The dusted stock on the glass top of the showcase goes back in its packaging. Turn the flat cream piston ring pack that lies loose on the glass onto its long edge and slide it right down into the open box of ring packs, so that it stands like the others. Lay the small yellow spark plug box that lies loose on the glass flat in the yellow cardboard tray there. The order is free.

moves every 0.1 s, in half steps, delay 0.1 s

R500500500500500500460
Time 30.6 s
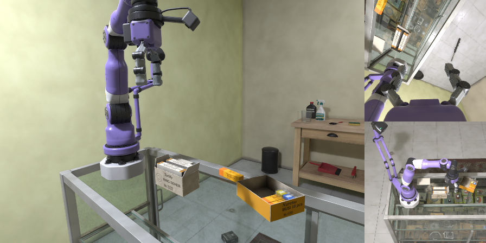C509 R482496360500600500480500402082

R506506506500502500500
R516514514500508500500
R533530527498516498500
R551548543498524498500
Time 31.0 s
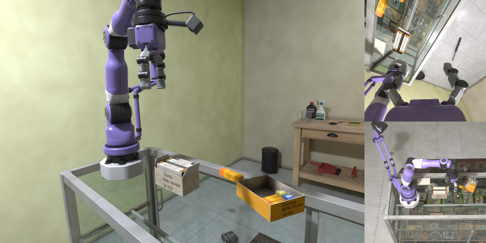C509 R486500363501600499474499403060

R565562554498530496500
R576570562496534496500
R580572568496536496500
R580576566498536494500
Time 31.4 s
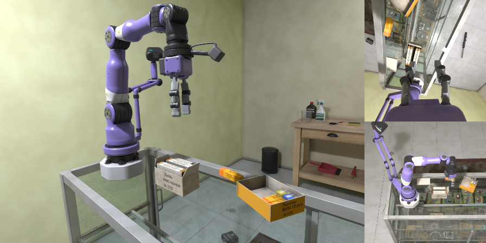C509 R499513374502600496454497411042

R578578564500536492500
R576580564500536492500
R574580564500534494500
R574584562500534494500
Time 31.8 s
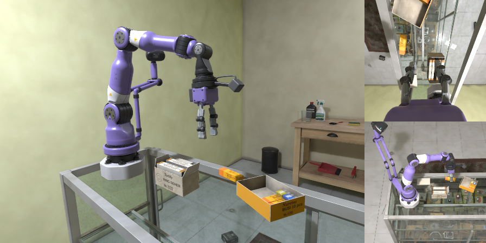C509 R518532390504600493430498429042

R568586556500530494500
R559586548500526494500
R543574535500518496500
R522554517500510496500
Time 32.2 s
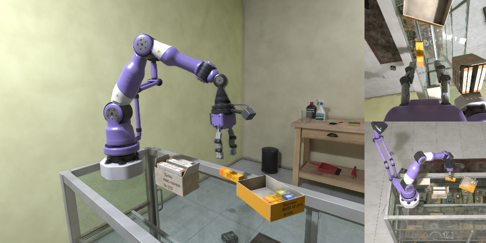C509 R530550400505600492417499444042

R508530506
R502512502
R502502500500500500500
hold
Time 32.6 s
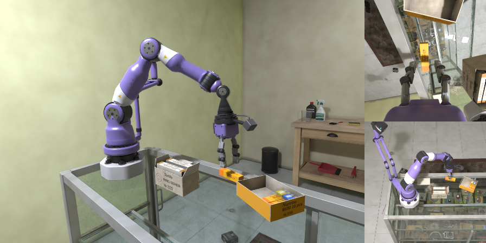C509 R532554401506599491416500445042

hold
R500512500
R502528500
R502534500500502500500
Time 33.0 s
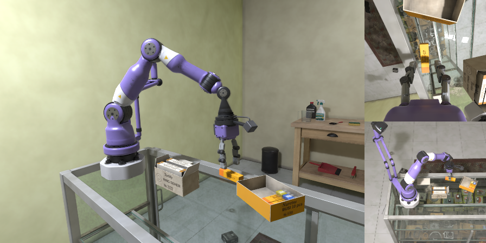C509 R532557401506599491416500445042

R500530500
R500520500
R500510500
hold
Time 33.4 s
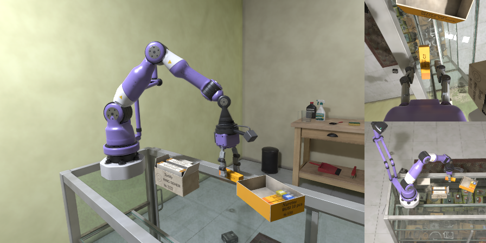C509 R532562401505599491416500446042

R500498500500500500476
R500498500
hold
hold
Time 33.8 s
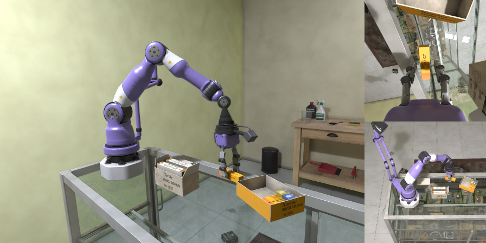C509 R532562401506599491416500446022

hold
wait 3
R502486498500498500500
R502470494500494500500
R506456484500480500500
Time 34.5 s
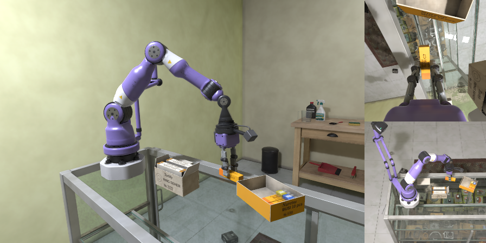C509 R532559401506599491417500445020

R511450472500464500500
R517458462500452500500
R519472455500446500500
R519482453500442500500
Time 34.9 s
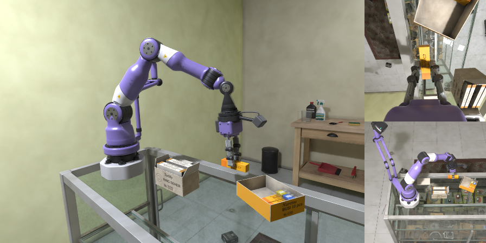C509 R535550394508599494436500423020

R519490455500440500500
R517494456498440500500
R517496456498442500500
R519498455500442498500
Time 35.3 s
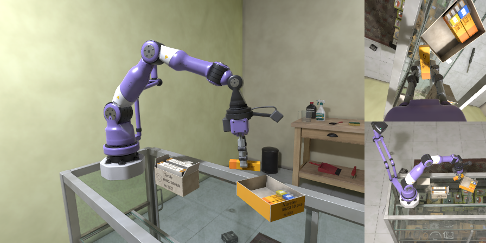C509 R539548384510599498476500403020

R519502455500442498500
R517504458498444500500
R515508462498448500500
R511512472500464500500
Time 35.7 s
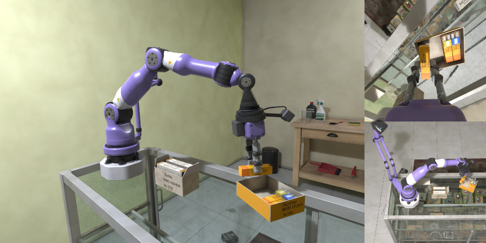C509 R542548376510599502514500401020

R508514484500480500500
R504510492
R500502498500498498500
R500500500
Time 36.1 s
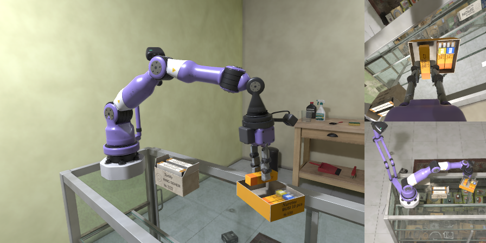C509 R544550371509600504532500405020

hold
R500502500
R500510500
R500522500498498502500
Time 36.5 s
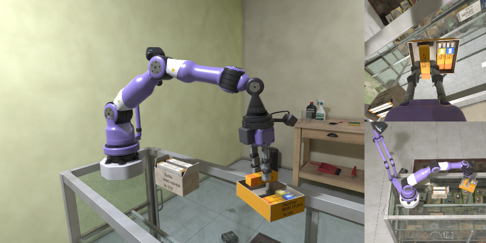C509 R544551371510599504532500405020

R500534500
R500540500500500500500
R500532500
R498520500500500500507
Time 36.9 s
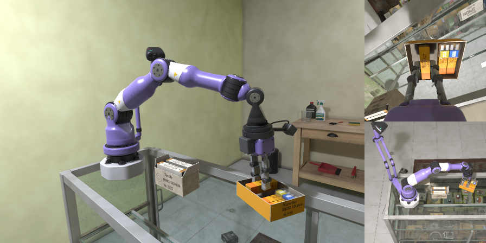C509 R544558371509600503533500406020

R500510500
hold
hold
hold
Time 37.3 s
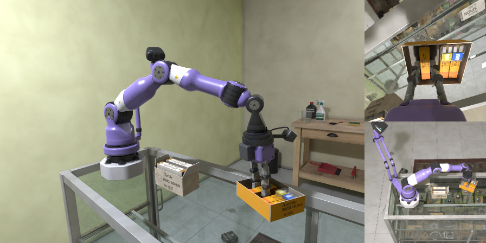C509 R544560371509600503533500406020

hold
hold
hold
R500484500
R498464502500502500500
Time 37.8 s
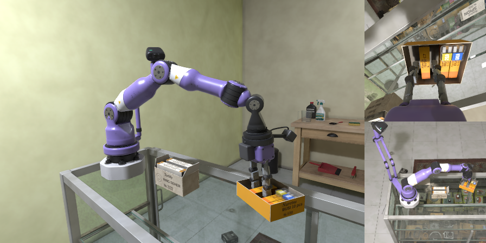C509 R544559371509600503533500406027

R490440510500506500500
R481428523500512502540
R459448551502524502540
R436478578502538504540
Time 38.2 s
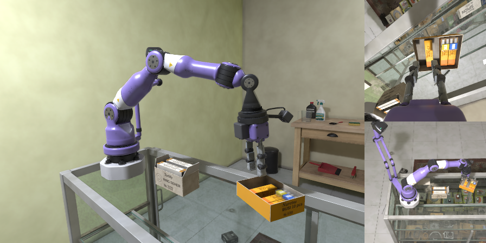C509 R539546377509600502523500403027

R424498590502546506540
R421506594502548506540
R421512596502548506537
R421514596502548506500
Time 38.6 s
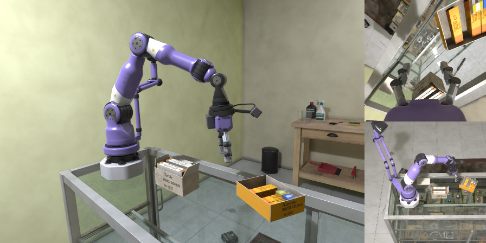C509 R524546395507600500492501400074

R421516594502548506500
R421516594504548506500
R421518594504548506500
R423522594504548506500
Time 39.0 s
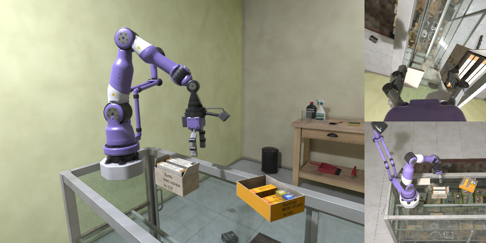C509 R505550418504600499453501411080

R428526586504544506500
R436526576502538506500
R455526553502526504500
R475524529502514504500
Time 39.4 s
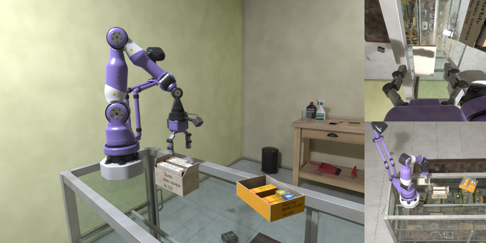C509 R492556434501600499431500428080

R488516512
hold
R500500502502500500500
hold
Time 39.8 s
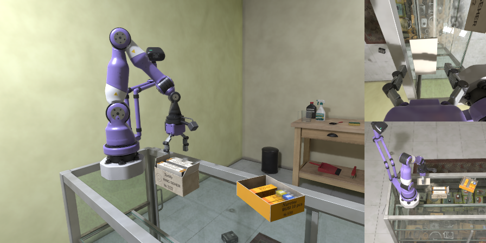C509 R491558435500600500429500429080

R500502500
R500516500
R500532500
R500534500
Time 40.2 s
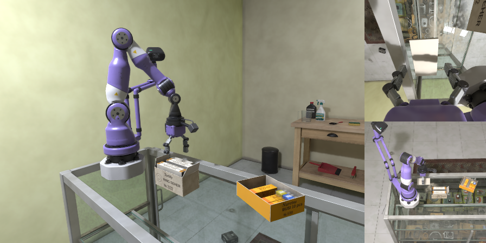C509 R491561435500600500429500429080

R500528500
R500516500
hold
hold
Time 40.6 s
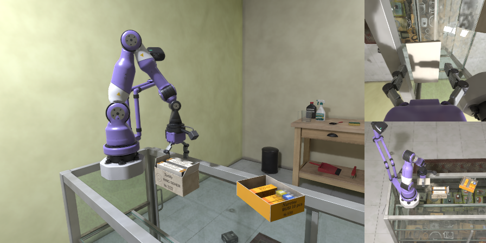C509 R491565435500600500429500429080

R502500500500500500478
hold
R500500500
hold
hold
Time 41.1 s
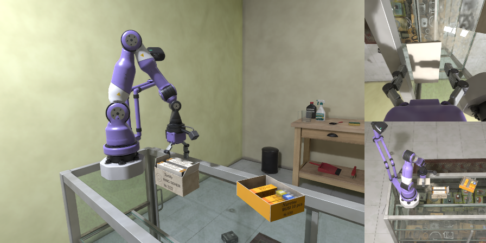C509 R491565435500600500429500429079

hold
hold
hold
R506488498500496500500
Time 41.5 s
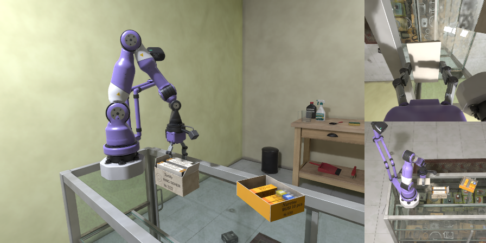C509 R491565435500600500429500429060

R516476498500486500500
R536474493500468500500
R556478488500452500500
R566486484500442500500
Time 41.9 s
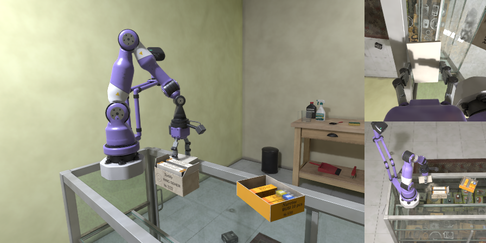C509 R499560434500600500447500415060

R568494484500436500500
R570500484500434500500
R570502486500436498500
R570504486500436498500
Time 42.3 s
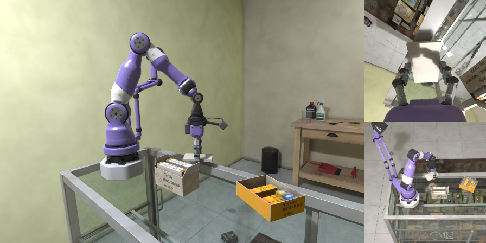C509 R514559430499600500493500400061

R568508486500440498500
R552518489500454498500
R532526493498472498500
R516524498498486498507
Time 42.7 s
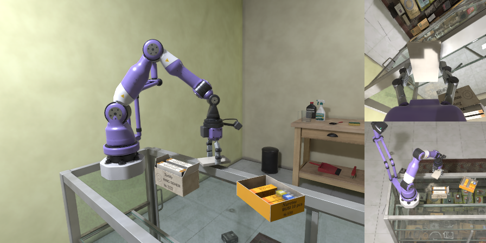C509 R525563428499600500528500404060

R504516500500496498500
R500508500
hold
hold
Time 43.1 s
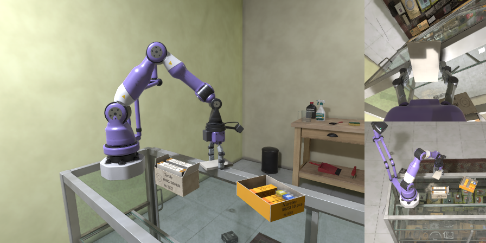C509 R526564427500600500530500405060

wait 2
R498506500498502500513
hold
R500502500500500500500
hold
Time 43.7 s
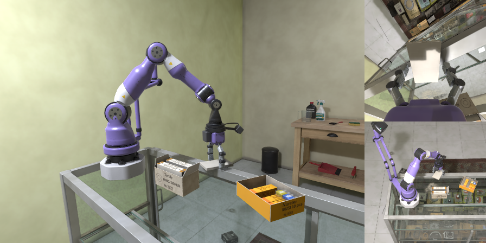C509 R525565427500600500529500404073

R504498502496500498500
R510494506488500496500
R516492512474500493500
R518492518458500487500
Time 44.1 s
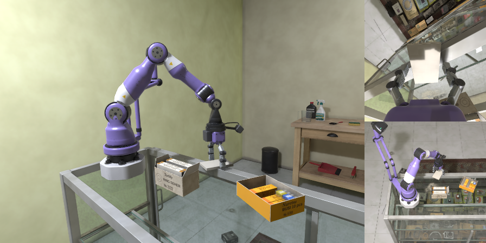C509 R527564428502600493529493405073

R513496524448498483500
R503502526443498482500
R497504526441500480500
R493504526439500480500
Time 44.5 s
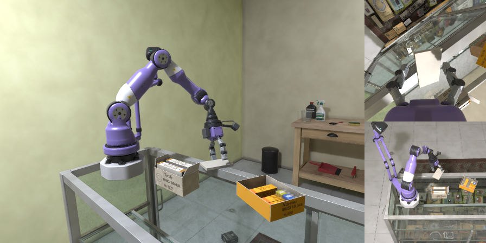C509 R529564433514588455527453416073

R493504520439500482460
R496504508441500482460
R498502498452500483460
R500500490466500489500
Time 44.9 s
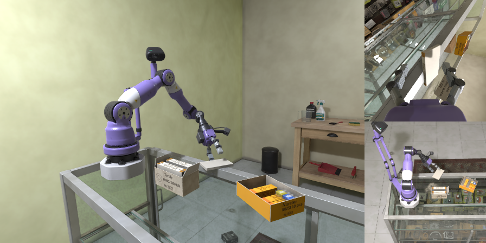C509 R528565437524562425519421441073

R502500488482502494460
R500500494494500498472
R500500498498500500500
hold
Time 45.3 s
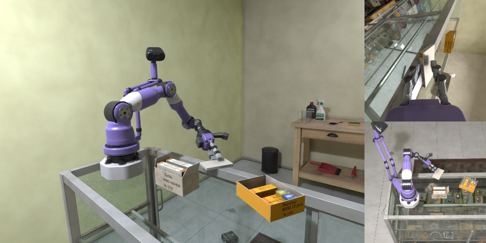C509 R528565435526547416514412455030

hold
hold
hold
R502490498
R504478496
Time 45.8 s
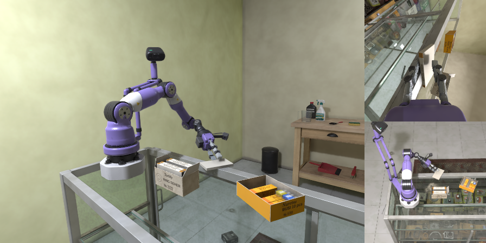C509 R528564435526547416514412455030

R502472496
R500472496
R500482498
hold
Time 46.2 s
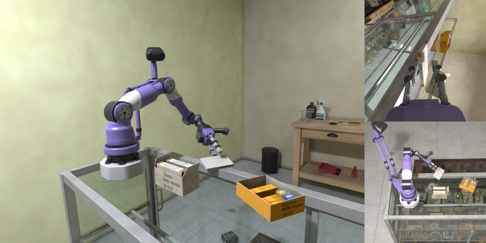C509 R528559434526547416514412455030

hold
R500500500500500498478
hold
hold
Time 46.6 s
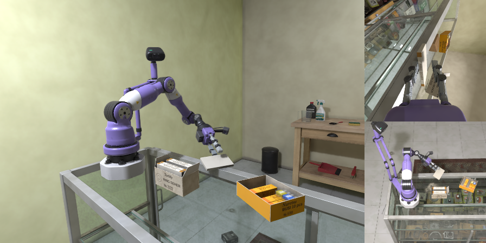C509 R528559434526547416514412455030

hold
hold
hold
hold
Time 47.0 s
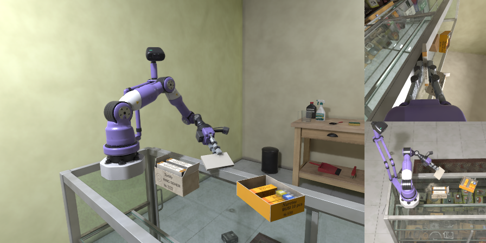C509 R528559434527547416514412455009

hold
R500484500500502500497
R500464498502502500500
R494436488506506500500
R483412476514512498500
R469408459526522493500
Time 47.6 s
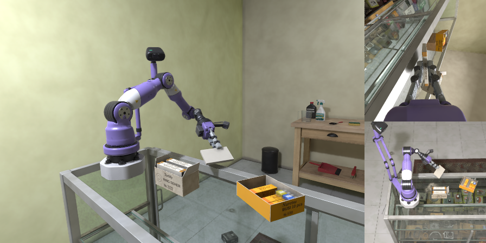C509 R527548433524550417512413451009

R456418443534532491500
R452438437540540489500
R450456435544542489500
R450470435544542489500
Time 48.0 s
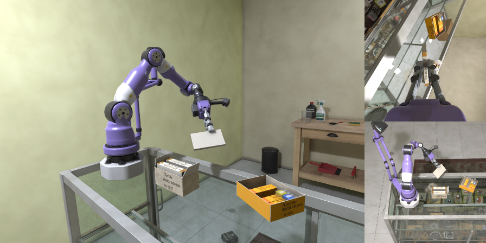C509 R518532421509570430491430429009

R450478435544542489500
R450482437544542489500
R452486437544542489500
R452490435546542489500
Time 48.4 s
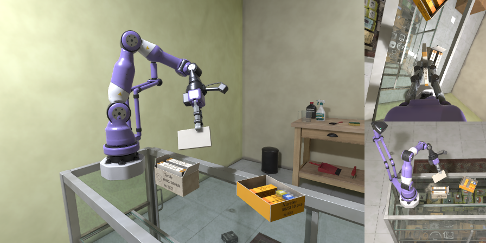C509 R507527407499590456462459417009

R452492437544542489500
R456500441540538491500
R461508447536532491500
R473516463524522493500
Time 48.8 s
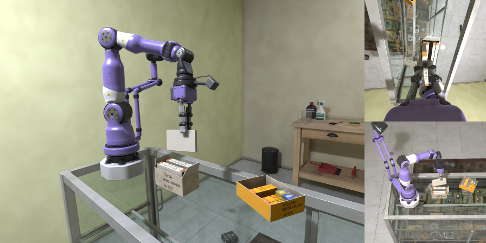C509 R497527394498599489436490424009

R485522480510512498500
R494516494
R500504498500500500500
hold
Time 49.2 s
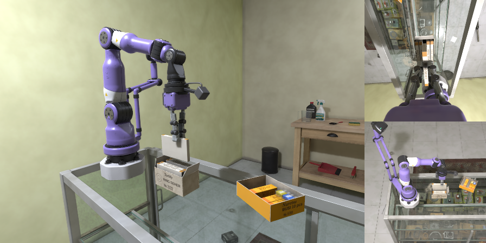C509 R494530390500600497430497429009

R500500500
R500502500
R500512500
R500524500
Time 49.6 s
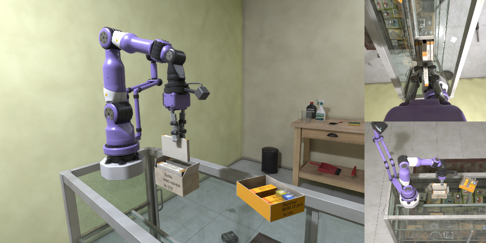C509 R494530390500600497430497429009

R500528498
R500526500
R500524500
R498528500
